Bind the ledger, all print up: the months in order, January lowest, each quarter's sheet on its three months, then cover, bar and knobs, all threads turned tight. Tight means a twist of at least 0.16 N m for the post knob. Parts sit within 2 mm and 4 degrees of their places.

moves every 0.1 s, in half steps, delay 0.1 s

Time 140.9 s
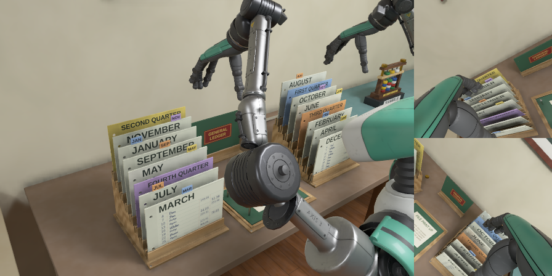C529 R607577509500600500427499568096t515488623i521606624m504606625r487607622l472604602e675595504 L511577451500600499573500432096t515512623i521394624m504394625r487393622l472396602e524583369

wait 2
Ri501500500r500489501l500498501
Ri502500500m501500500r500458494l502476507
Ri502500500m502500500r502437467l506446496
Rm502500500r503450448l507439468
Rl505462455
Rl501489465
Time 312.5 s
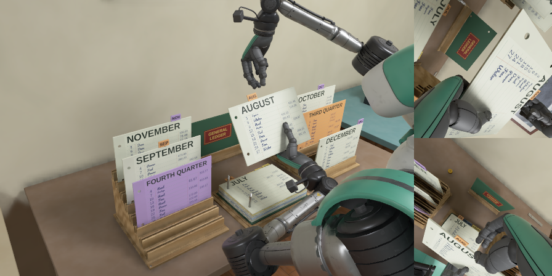C529 R539585495526587459450549571012t515534624i524560625m507560625r490540566l479539559e615566485 L561620484486419558550444434000t516462624i522449626m503450624r487452622l473451610e526642381

R425526442527506534500 L510536506470498481500
R424530439526506535500 L511534509468500480500
R422534435526508535500 L510532510469500482500
R416536432526508535500 L510534510469500482500
R413540430526506535500e467504486 L509532509470498481500
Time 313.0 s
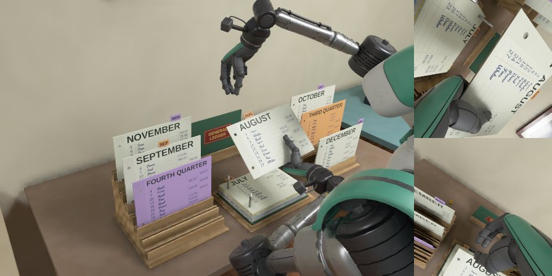C529 R519590483500598479446518582012t515534624i524560625m507560625r490540566l479539559e612566484 L563631486475440576540422452000t516462624i522449626m504450625r487452622l473451610e530646380

R409540429526506535500 L509534508468498480500
R405542428524506534500 L509532509467500481500
R403544427524506532500 L510532510468500480500e509488521
R406546431522506531500 L508534511470500481500e500478528
R410542436521504528500 L508532514470500481500e499474531
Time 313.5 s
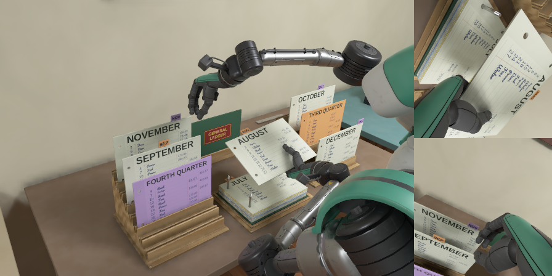C529 R494600466471596501450484585012t515534624i524560625m507560625r490540566l479539559e598568477 L565641489466469589525406477000t516462624i522449626m504450625r488452622l473451610e534647382

R428534448517504523500 L507532513469500482500t500471486i497522489r501505498e500474532
R448524462513504519500 L508528511469498482500e501472531
R472512480 L507524508474498485500e501476526
R491506492503500504500 L507518508482500487500e501482519
L504510505490500494500
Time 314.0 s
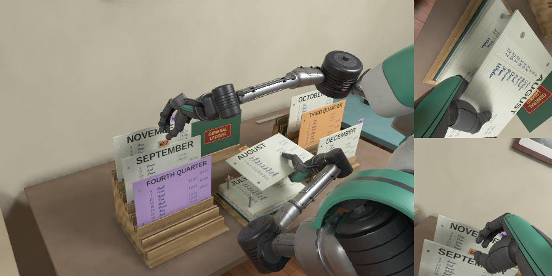C529 R476608455455588514457465583012t515534624i524560625m507560625r490540566l479539559e585572466 L567650492463498593510401502000t516462624i521448626m504450625r488454621l473451610e534640390

hold
hold
R501498498
hold
hold
R496516507498500499500 L487508490497502501500e476492493
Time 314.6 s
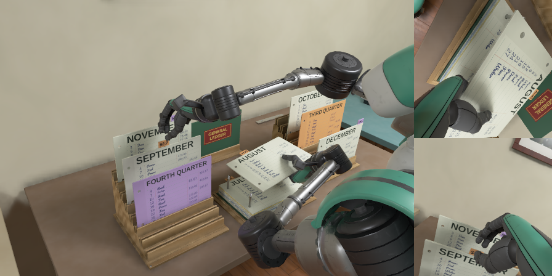C529 R476608455455588514457465583012t515534624i524560625m507560625r490540566l479539559e585572466 L568652492463504593507400507000t516462624i521448626m504450625r488454621l473451610e535639391

R491532511 L473518483497504501500t499471486i497523489e458484485
R488542514497500498500 L468524480496506503500e458490481
R490540510497500498500 L477522485e474498481
R495540509 L489516491497502501500
R500534504
